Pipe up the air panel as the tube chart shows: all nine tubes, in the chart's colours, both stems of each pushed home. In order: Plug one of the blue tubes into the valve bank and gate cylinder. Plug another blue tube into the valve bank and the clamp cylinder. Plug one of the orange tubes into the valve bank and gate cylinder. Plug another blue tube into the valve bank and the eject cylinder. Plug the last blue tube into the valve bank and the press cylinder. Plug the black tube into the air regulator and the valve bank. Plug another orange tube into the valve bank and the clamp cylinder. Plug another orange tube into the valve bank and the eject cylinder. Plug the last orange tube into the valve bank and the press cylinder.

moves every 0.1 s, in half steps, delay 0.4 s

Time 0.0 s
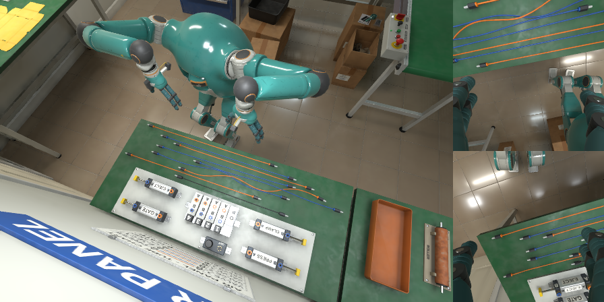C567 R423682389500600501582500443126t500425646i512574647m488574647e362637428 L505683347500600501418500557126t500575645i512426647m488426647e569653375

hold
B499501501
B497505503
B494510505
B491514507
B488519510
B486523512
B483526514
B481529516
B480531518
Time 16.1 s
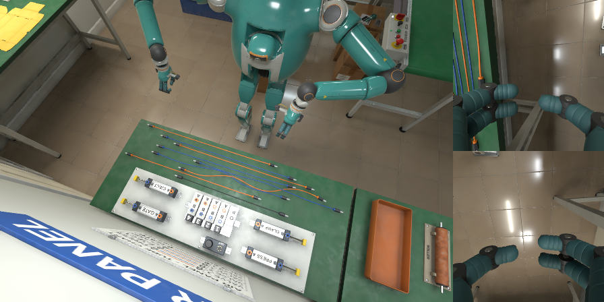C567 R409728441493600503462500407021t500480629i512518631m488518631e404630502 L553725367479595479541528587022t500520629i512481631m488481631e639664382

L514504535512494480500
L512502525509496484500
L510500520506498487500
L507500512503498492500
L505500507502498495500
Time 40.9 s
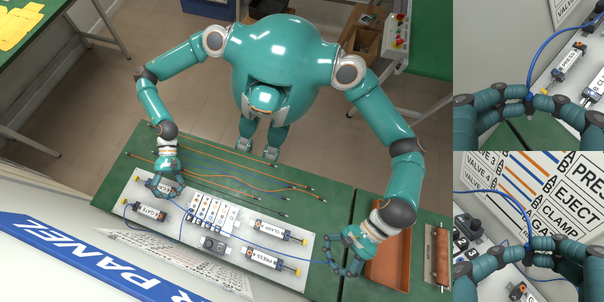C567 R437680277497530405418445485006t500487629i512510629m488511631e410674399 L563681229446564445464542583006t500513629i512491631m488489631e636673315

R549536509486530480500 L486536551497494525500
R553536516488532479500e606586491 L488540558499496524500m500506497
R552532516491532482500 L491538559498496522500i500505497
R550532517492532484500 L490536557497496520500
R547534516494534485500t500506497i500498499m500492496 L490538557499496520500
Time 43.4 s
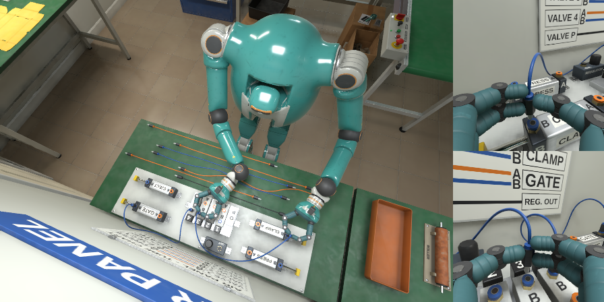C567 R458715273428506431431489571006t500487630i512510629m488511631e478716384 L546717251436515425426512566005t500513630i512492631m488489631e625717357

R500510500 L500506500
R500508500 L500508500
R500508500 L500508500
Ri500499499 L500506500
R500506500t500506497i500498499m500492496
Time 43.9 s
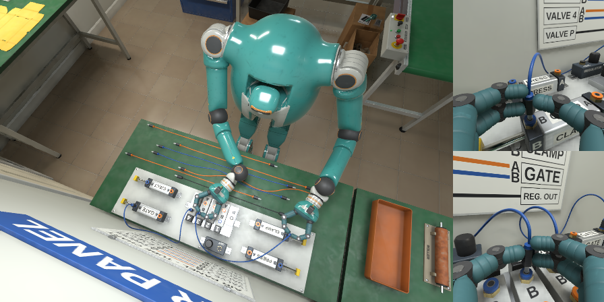C567 R458719273428506431431489571006t500487630i512510629m488511631e477716384 L546718252436515425426512566005t500513630i512492631m488489631e625718357

Rt500507496i500497498m500491495 Lt500493496m500507497
Lt500492495i500506496m500507496
Rt500509495i500496498m500490494 Lt500489494i500508495m500509495
R500506500t500515491i500491495m500485491 L500504500t500484489i500513492m500514492
R503508501t500517488i500489493m500483489 L500508500t500481487i500515490m500516490
R503516501t500518487i500488493m500481488 L500514500t500481486m500517490
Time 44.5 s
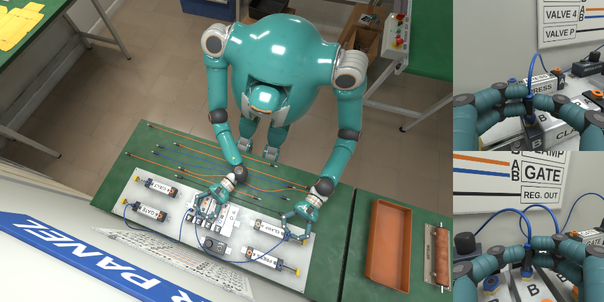C567 R458719273428505431431490571006t500488630i512510629m488511631e478716384 L546719252436515425426512566005t500513630i512492631m488489631e625718357

R500520500t500519486m500481489 L502522499i500515490
R500526500 L502526499
R498534501i500489494 L500532500
R498536501 L502534499
R498532501 L502530499
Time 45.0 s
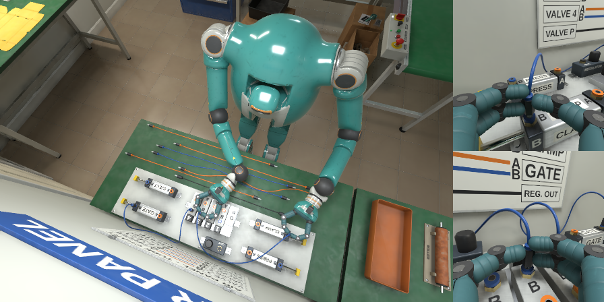C567 R458720273428505431431490571004t500488630i512508628m488511631e478716384 L546720252436514425426512566004t500512630i512493631m488489631e625717357

L502530499
L502528499
R496522500 L502518499
R496510500 L502508499
R496504500 L502502499
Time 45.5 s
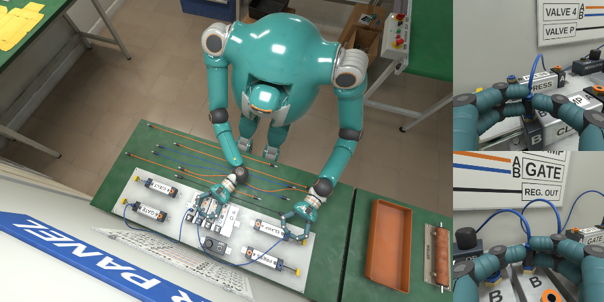C567 R458721273428503431431490572004t500489630i512509629m488512632e478716384 L546721252436513425425512566004t500512630i512492631m488489631e626717357

R496498500 L502496499
hold
hold
R498502501m500481489 L500500500500500500500t500481486i500515490
R500504500t500513490i500494496m500486491 L500502500t500487490i500509493m500512492
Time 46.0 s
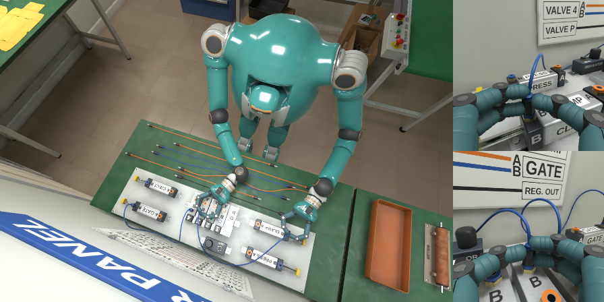C567 R458721273428506431431489571004t500489630i512509629m488512632e478717384 L546721252436515425426512566004t500512630i512493631m488489631e625718357

Rt500500497i500503500m500498496 L501504502t500499497i500497497m500501497
Rt500492499i500510501m500507498 Lt500507499i500489499m500493499
Rt500490500i500512502m500508499 Lt500509500i500488500m500491500
R504504505502500499500t500491501m500508500 L503502503501500497500t500509501i500489501m500491501
R518498519506496500500t500496500i500504501m500504500 L515498518502502495500t500504501i500495501m500496501
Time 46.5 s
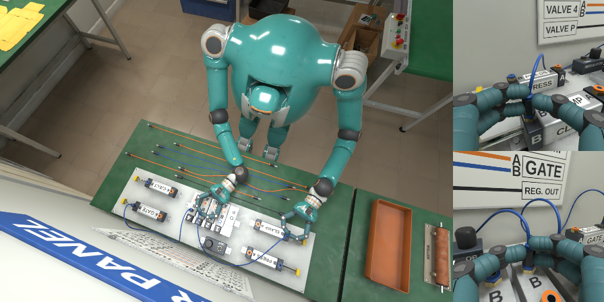C567 R458721273428505431431490572004t500489630i512508629m488511632e478716384 L546721252436515425426512566004t500512630i512493631m488489631e625718357

R531488531513490499500m500501500e497518536 L528488534505506490500t500501500i500499500m500499500
R531478535517482500500 L534478536505508485500
R525472531522476502500t500501500 L529470531505510481500
R515472526524474506500 L524472527506510478500t500499500
R507474523524474506500 L520476522505510479500
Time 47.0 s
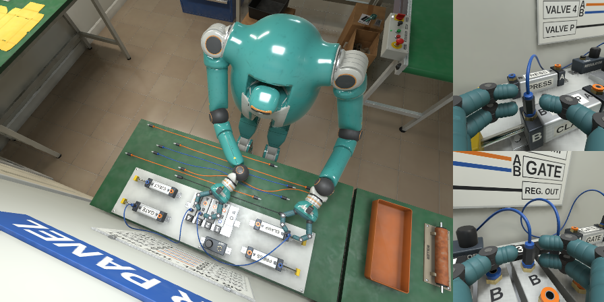C567 R461720275429508430429487569023t500479629i512519630m488520630e478718388 L548720254435518426427513567024t500521630i512480631m488480631e629716360

R499480524524474506500 L519480521505510479500e549458477
R492484524524474508500e445498517 L521484520506510476500e547452473
R486488525527476509500e439492513 L520488518508512476500e541452473
R480488527527478509500e440486511 L520490518508512476500e538450472
R476496531526478507500 L523494519508514471500e538444470
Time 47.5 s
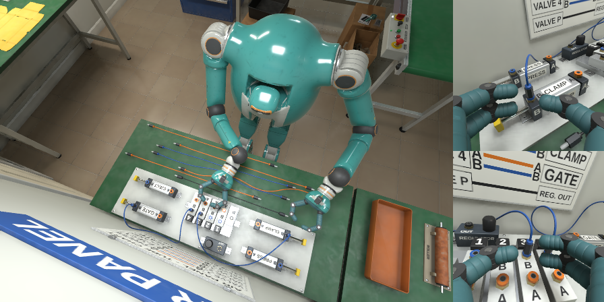C567 R467713283447522418416473547022t500480629i512519631m488519630e471722398 L555713263434533433436523574023t500520630i512481630m488480631e643707357

R473496534528478506500 L525494520507516469500e537438468
R472496537528480506500 L525492520507516469500
R472496537529482508500 L523494521509516468500
R471494535531482507500 L523494521507518469500
R470494533531480507500 L525494520507518469500
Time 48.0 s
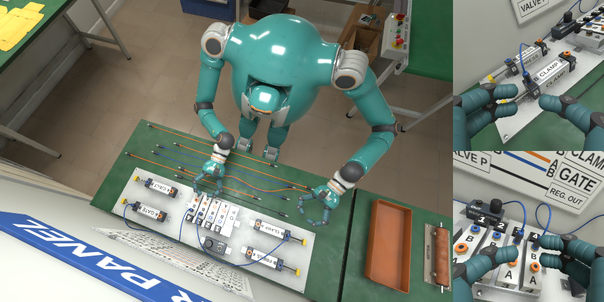C567 R462710291464540416411458518022t500480629i512519631m488519630e454718401 L561710268437553443452532582022t500520630i512481630m488480631e653693349

R470498533531480507500 L526498522507518469500
R472502532530482505500 L523502521508518471500
R474510532532482505500 L523508519508518471500
R475516529533482507500e456466498 L522514517509518473500
R476520527533482507500 L522520517509518475500
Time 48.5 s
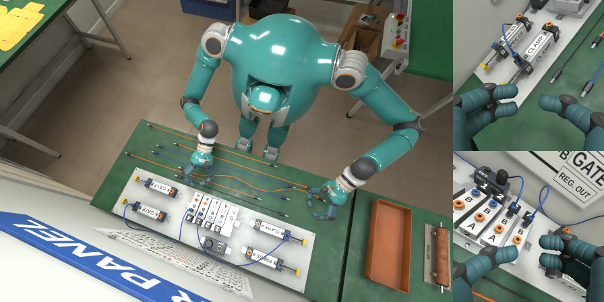C567 R455709301475560424414450489022t500480629i512519631m488519630e439711402 L569709274448574456476537590022t500520630i512481630m488480631e659676342

R476522527532482505500 L520524518508518476500
R476524527531482503500 L520526518508518476500
R476526527531480503500 L520526518509518475500
R478524526531480503500 L519524516508518477500
R478524526533482502500 L519526516508520477500
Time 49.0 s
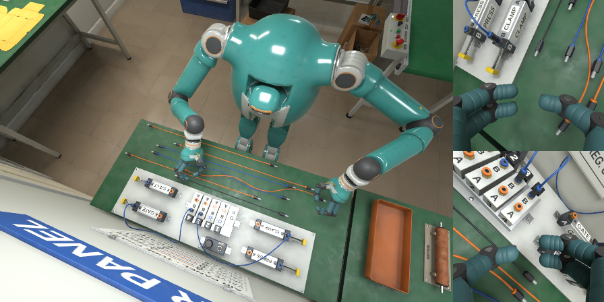C567 R448712310483579441421453460022t500480629i512519631m488519630e428703402 L575712280463588470501533595022t500520630i512481630m488480631e660668337

R478526526533482502500 L520526518510520477500
R480526525533480502500e476466492 L519526516510520477500
R480528525530480501500e469458493 L517528517508520477500
R479532523530480501500e470456490 L517532517509518479500
R482540520532480500500e479462485 L515540516508518477500
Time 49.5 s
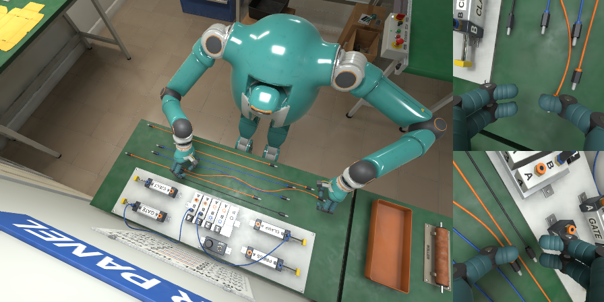C567 R442719318490593465432468434022t500480629i512519631m488519630e423696401 L581719285479596483525522594022t500520630i512481630m488480631e657666333

R484540515530480499500e493476481 L513542510506518478500
R488544513526482501500 L510544509507516480500
R494542511522484500500 L507540508506512483500
R496524506 L501524504503506490500
R498506501503498501500 L501508502
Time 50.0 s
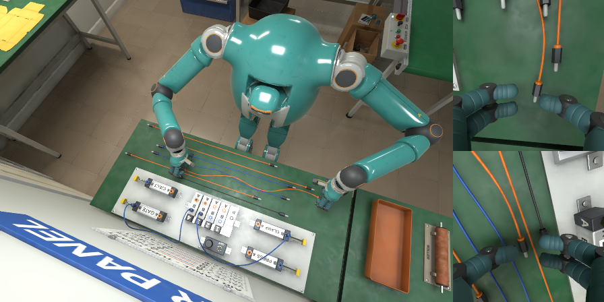C567 R437728324493599491446489416022t500480629i512519631m488519630e417686397 L586728290497600493545508589022t500520630i512481630m488480631e653668328

hold
R500500500
R500502500500498500500 L500502500
R501508504500492500500 L502510499
R503514507500486500500 L502518499
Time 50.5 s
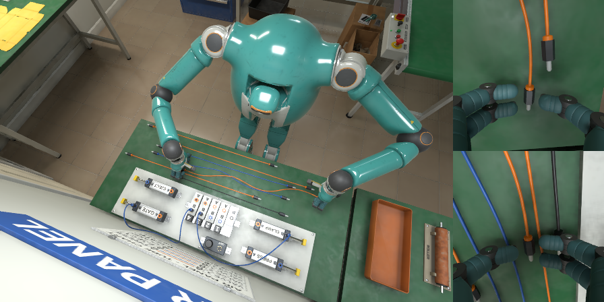C567 R435735327493600503454500411022t500480629i512519631m488519630e418686395 L588735291507600496551500586022t500520630i512481630m488480631e650671327

R502518506501488502500 L500516500
R501516504
R502512506
R503508507 L500500500500498500500
R504504511
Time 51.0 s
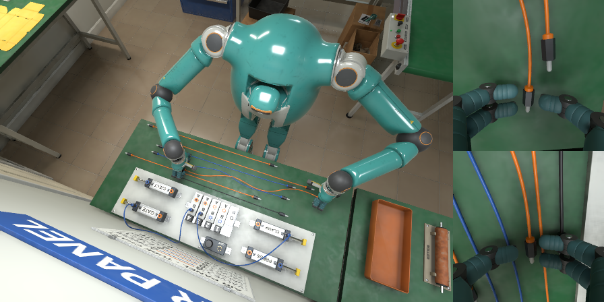C567 R436737328493600503460500408022t500480629i512519631m488519630e418687396 L588737291507600496551500586022t500520630i512481630m488480631e650673327

R506502515
hold
R501500504
hold
hold
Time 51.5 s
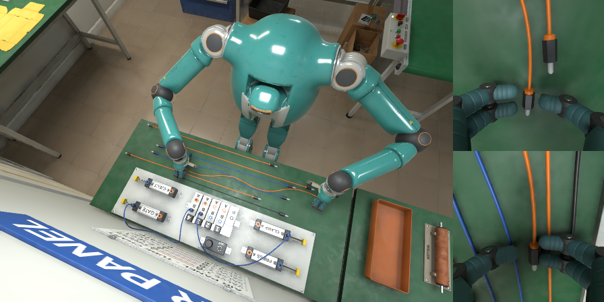C567 R436739330492600503461500408022t500480629i512519631m488519630e418688398 L588738291507600496550500586022t500520630i512481630m488480631e650673327

R499502496501506497500 L499502498
R497502493501512497500 L499504498
R496502491500510500500 L500506500498500501500
R497502493498506501500 L500510500
R499502498500504500500 L500512500
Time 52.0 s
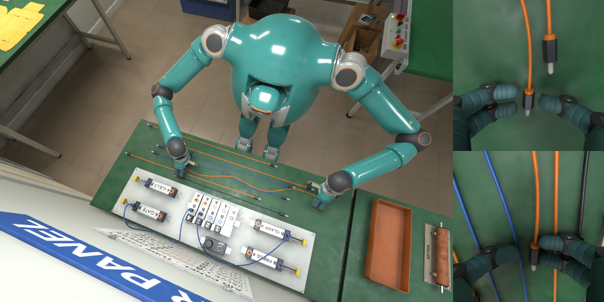C567 R437739331492600503461500408022t500480629i512519631m488519630e418688398 L588738291507600496550500586022t500520630i512481630m488480631e650673327

R500504500 L500510500
L500506500
hold
hold
hold
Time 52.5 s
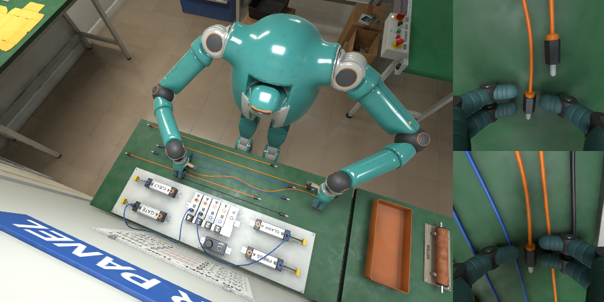C567 R436740329493600504454501411022t500480629i512519631m488519630e418689397 L588740291506600496550501586022t500520630i512481630m488480631e650674328

Rt500504500i500495500m500495500 Lt500495500i500505500m500505500
hold
Rt500504500i500495500m500495500 Li500505500m500505500
Rt500499500i500495500m500495500 Lt500497500i500505500m500505500
Ri500495500m500495500 Lt500497500i500505500m500505500
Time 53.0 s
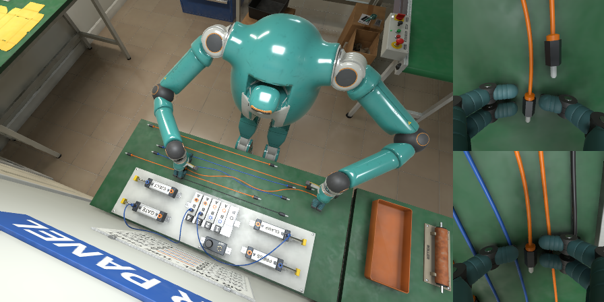C567 R436740329493600504454501411022t500480629i512519630m488519630e419689397 L588741291506600496550501586022t500520630i512481630m488481631e650674328

Rt500502499i500499499m500498499 Lt500497500
Rt500509496i500495497m500495497 Lt500498497i500502498m500503498
Rt500516492i500490494m500490494 Lt500499498i500500499m500502498
Rt500518490i500487493m500487493 Lt500497498i500502499m500504498
Rt500513493i500491496m500488494
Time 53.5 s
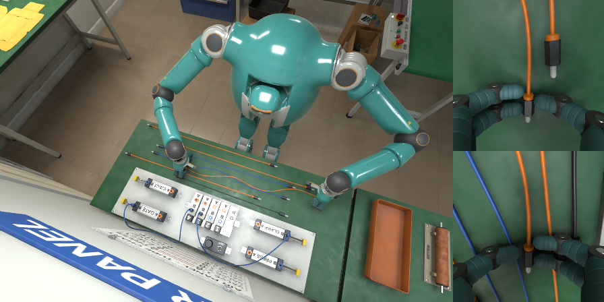C567 R436740329493600504454501411014t500481629i512512630m488512631e419689397 L588741291506600496550501586010t500514630i512488631m488487631e650674328

R500496500 L500496500
R500488500t500511494i500493497m500489495 L500488500
R499478498t500510495i500494498m500490496e490486497 L498480501m500503499
R503472497t500509495i500495498m500491496e484474493 L496474501t500497498i500502499
R504476499t500507496i500496498m500492497e486474492 L496476501t500496498i500503499m500504498
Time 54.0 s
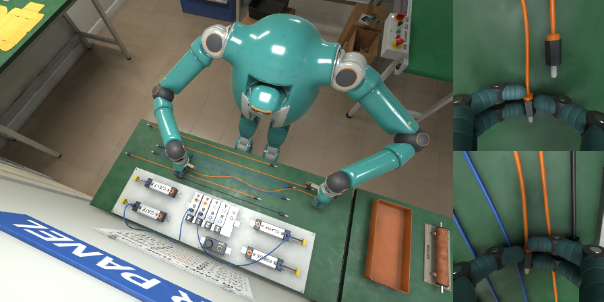C567 R436740329493600504454501411005t500487628i512507628m488511630e419689397 L588741291506600496550501586008t500514629i512490630m488488630e650674328

Rt500506497i500497498m500493497e493486498
Rt500505498i500498499m500494498 Lt500495498i500504499m500505498
Rt500504498i500499499m500495498 Li500504498
Rt500503499i500499500m500496499 Lt500494497m500506497
R495488498497502497500t500505498i500498499m500495498 L490488497499498503500t500493496i500505497m500507497
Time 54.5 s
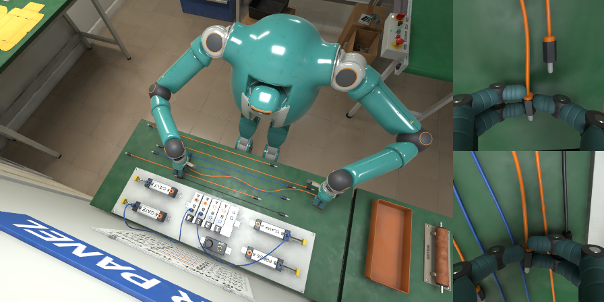C567 R437734329493600504454500411004t500487629i512507629m488511631e416684396 L587735291506600495550501586007t500513629i512490630m488489631e650672327

R484466491491506495500t500507496i500495498m500493496 L476466492499494509500t500495497i500504498m500506497
R469442486486508492500t500509495i500494497m500492496 L458442486495490515500
R459424482482512492500 L445424481492484518500
R456416481479512491500m500491496 L437418477491482521500
R453412480477512490500 L435414476492482523500
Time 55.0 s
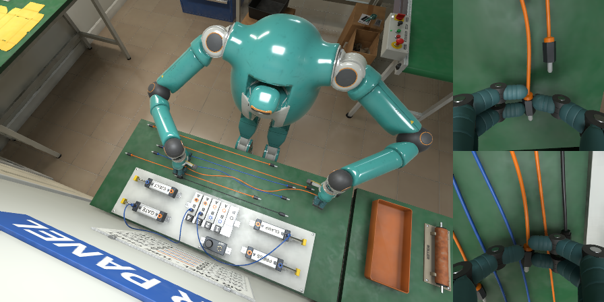C567 R436732328495600502453500412005t500487630i512508630m488510632e415683397 L586733290505600495549502587006t500513629i512491630m488489631e650671326

R453414480477514492500 L435416476492482523500
R453414478477514492500 L437416475489480521500
R453416478475512491500 L434418474490480523500
R452420476475512491500 L431420473490482523500
R449430473473512491500 L427428468490480523500
